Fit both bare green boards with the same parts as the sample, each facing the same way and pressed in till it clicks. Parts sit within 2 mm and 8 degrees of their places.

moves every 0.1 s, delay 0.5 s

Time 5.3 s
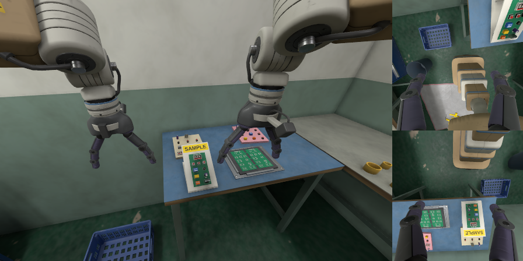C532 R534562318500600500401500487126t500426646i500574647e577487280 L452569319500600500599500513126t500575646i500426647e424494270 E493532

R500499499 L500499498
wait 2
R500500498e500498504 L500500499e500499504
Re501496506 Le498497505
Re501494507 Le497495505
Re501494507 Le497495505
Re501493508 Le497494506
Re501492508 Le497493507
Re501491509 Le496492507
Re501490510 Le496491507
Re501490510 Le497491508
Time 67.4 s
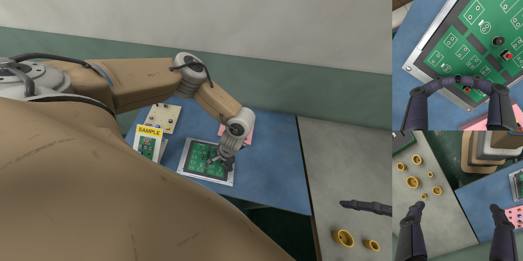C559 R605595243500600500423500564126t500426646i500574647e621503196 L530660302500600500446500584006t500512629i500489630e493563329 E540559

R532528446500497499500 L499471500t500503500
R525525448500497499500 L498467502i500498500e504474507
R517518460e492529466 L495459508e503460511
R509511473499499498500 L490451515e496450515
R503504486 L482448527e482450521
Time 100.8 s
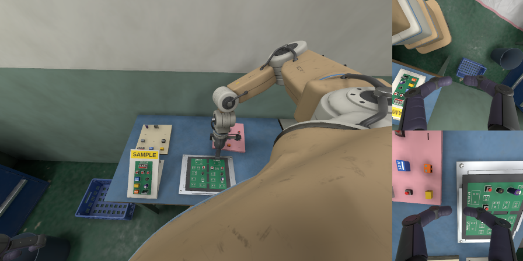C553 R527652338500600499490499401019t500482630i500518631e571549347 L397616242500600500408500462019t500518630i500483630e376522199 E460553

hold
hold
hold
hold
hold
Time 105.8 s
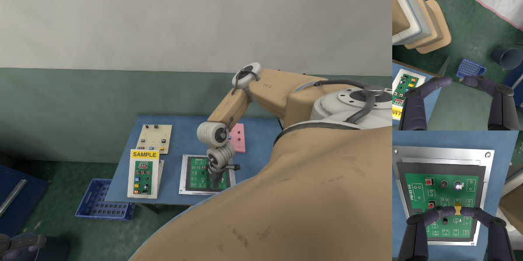C553 R520658302500600500496500400006t500489630i500512630e544565344 L397616242500600500408500462019t500518630i500483630e376522199 E460553

hold
R502501500500501500500
R503502500
R502502499500501500500
R501502499
R501503499
R501503499
hold
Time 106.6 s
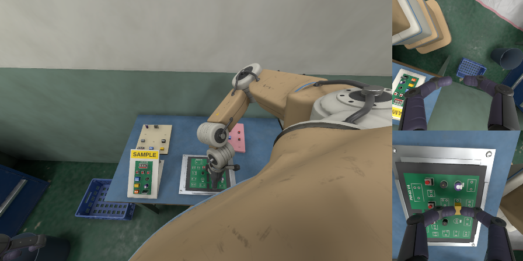C553 R520658302500600500495500400006t500489630i500512630e545566344 L397616242500600500408500462019t500518630i500483630e377522199 E460553

hold
hold
R501502499
R501504499
R501505499
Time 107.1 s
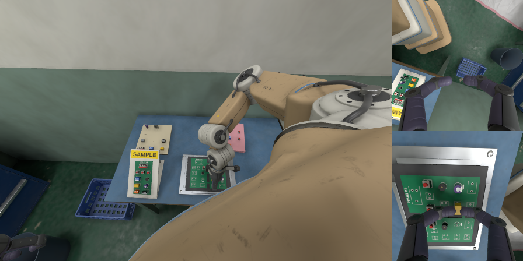C553 R520660302500600500495500400006t500489630i500512630e545567344 L397616242500600500408500462019t500518630i500483630e377522199 E460553

R501506499
R501506499
R501505499
R501502500
R501499500
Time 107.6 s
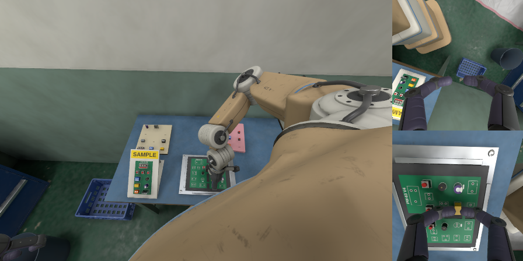C553 R520661302500600500495500400007t500488629i500512630e546567344 L397616242500600500408500462019t500518630i500483630e377522200 E460553

R501498500
hold
hold
Rt500512492i500480487
Rt500504497i500492496
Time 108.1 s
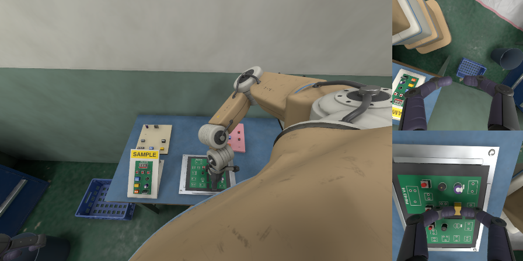C553 R520661302500600499495499400007t500488629i500511630e546567344 L397616242500600500408500462019t500518630i500483630e377522200 E460553

R501499499t500499500i500501500
Rt500497500i500503500
Rt500495500i500505500
Rt500494500i500506500
hold
Rt500498500i500502500
hold
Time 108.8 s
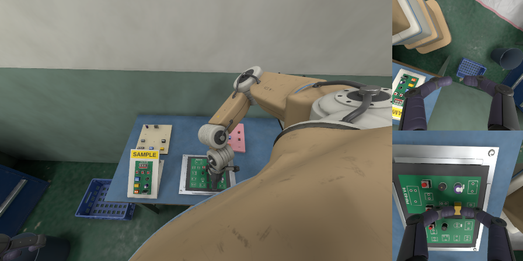C553 R520661302500600500495500400010t500487630i500513630e545567344 L397616242500600500408500462019t500518630i500483630e377522199 E460553

hold
R501497500
R501489500
R501481500
R503479503
R507481508e505483506
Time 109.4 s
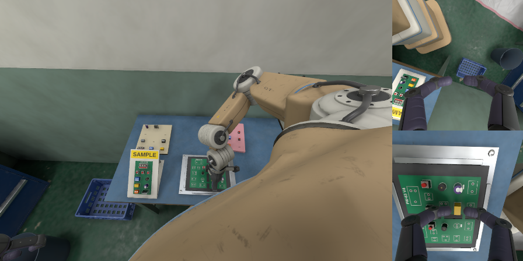C553 R520661302500600500495500400020t500481630i500518630e545567344 L397616242500600500408500462019t500518630i500483630e377522199 E460553

R515489519501501500500e523482507
R524496530503502500500
R531499540503502500500
R536499547504502499500
R537499550504502500500
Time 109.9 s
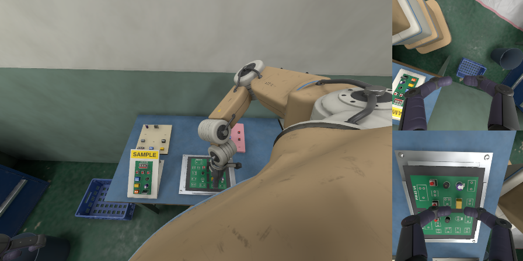C553 R522653304500600500495500400020t500481630i500518630e546561346 L397616242500600500408500462019t500518630i500483630e377522199 E460553

R538499551504503500500
R537499549504502500500
R537499549505502499500
R535498547505502499500
R531498542504502500500
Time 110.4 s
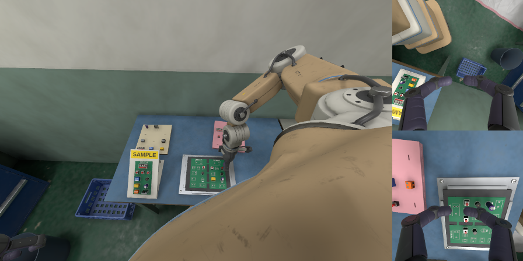C553 R537652326501600505491505401020t500481630i500518630e576552345 L397616242500600500408500462019t500518630i500483630e376522199 E460553

R523501530503501500500
R514503518
R506501507502501500500
R502499501
hold
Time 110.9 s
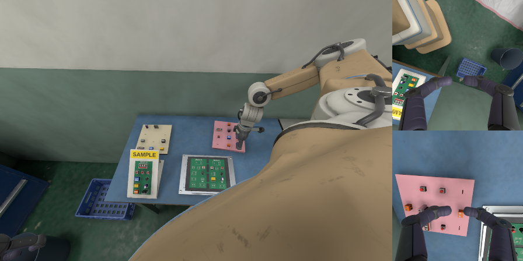C553 R556652352501599512487512402020t500481630i500518630e595546337 L397616242500600500408500462019t500518630i500483630e376522199 E460553

hold
hold
hold
R499499498
hold
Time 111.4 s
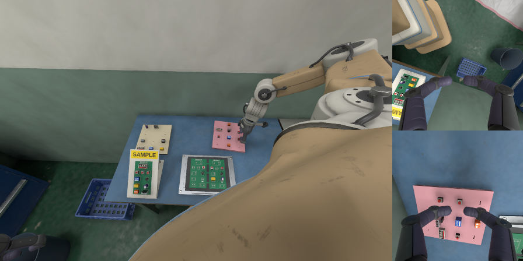C553 R560653357502599514486514402020t500481630i500518630e597546336 L397616242500600499408500462019t500518630i500483630e376522199 E460553

R499498498
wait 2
Rt500501500
Rt500504499i500496499
Rt500501500i500500501
Rt500504499i500495498
Rt500499501i500500501
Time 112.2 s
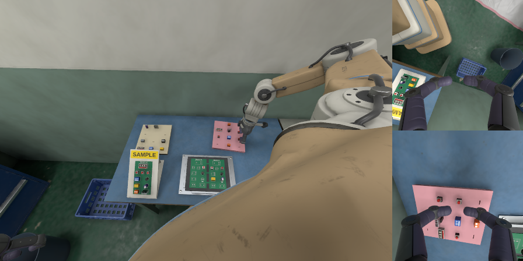C553 R559653357502599514486514402020t500481630i500518630e597546336 L397616242500600499408500462019t500518630i500483630e376522199 E460553

Rt500502499i500495498
Rt500499501i500501501
R500500499
R500506499500501499500
R500513500
R499515500e488504508
R500514498e489506506
R500510499e493504504
R501506498e495505502
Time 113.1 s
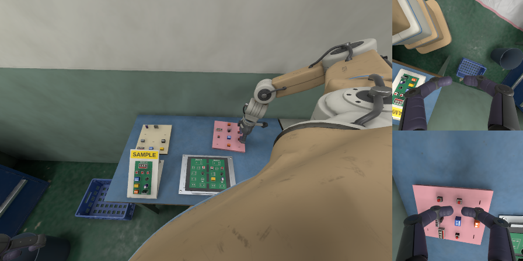C553 R559654357502599514485514402014t500484630i500515630e596546336 L397616242500600499408500462019t500518630i500483630e376522199 E460553

hold
hold
hold
hold
R500499499494501501500t500505500i500496500
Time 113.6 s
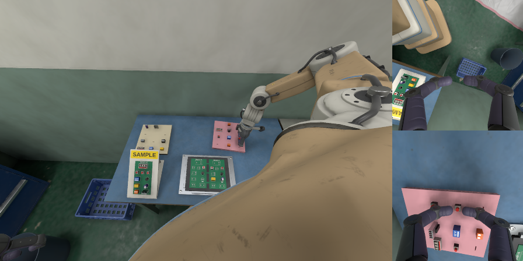C553 R559662357503599514485514402015t500484630i500516630e591549339 L397616242500600499408500462019t500518630i500483630e376522199 E460553

R500500500489501502500
R500499500492500501500t500505500i500495500
Rt500499500i500499500
Rt500505496i500490494
Rt500511491i500481487
Rt500516488i500476482
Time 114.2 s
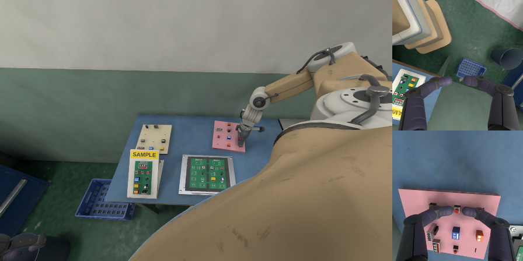C553 R559662357502600508484508402012t500486630i500514630e590549339 L397616242500600499408500462019t500518630i500483630e376522199 E460553

Rt500515490i500477483
Rt500516490i500476483
hold
R500497499
R500488499i500475482
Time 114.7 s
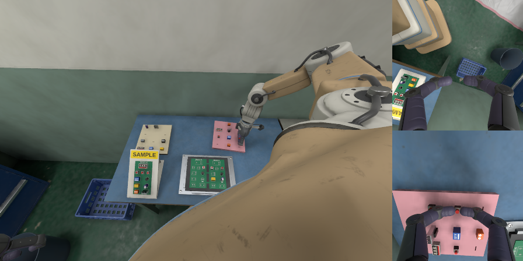C553 R559662357501600503484503401007t500488629i500512630e590549340 L397616242500600499408500462019t500518630i500483630e376522199 E460553

R499479498
R497476495
R493479491500499500500
R485487481499498500500
R476495470499497500500
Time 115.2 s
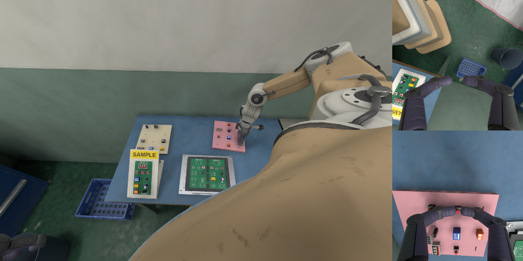C553 R559662357501600503484503401006t500489629i500512630e591548339 L397616242500600499408500462019t500518630i500483630e376522199 E460553

R467498459499497500500
R462498452499496500500e471507516
R460499450498496500500
R461499452498496500500
R463498454499496501500
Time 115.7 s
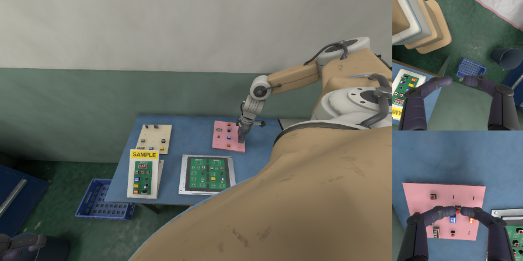C553 R555653351501600503486503401006t500489629i500512630e592546339 L397616242500600499408500462019t500518630i500483630e376522199 E460553

R467500458499496501500
R477507470
R485513480499499500500
R493514490
R499511497e494505499
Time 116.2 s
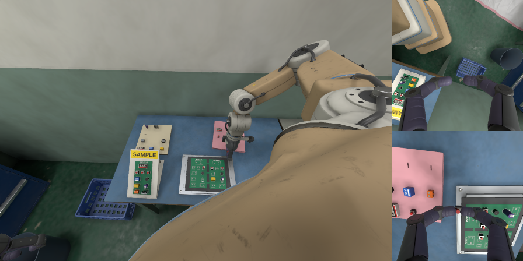C553 R535653327501600501493501400006t500489629i500512630e571553347 L397616242500600499408500462019t500518630i500483630e376522199 E460553

R501506499
hold
Rt500515490i500475480
hold
hold
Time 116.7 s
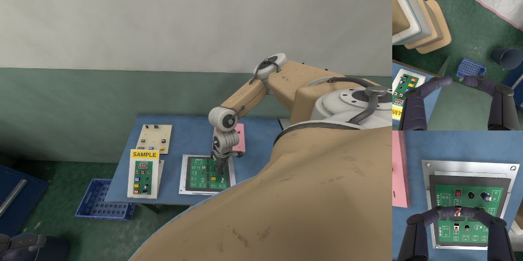C553 R526658315501600500496500400006t500489629i500512630e559560347 L397616242500600500408500462019t500518630i500483630e377522199 E460553

hold
R501499500
hold
hold
hold
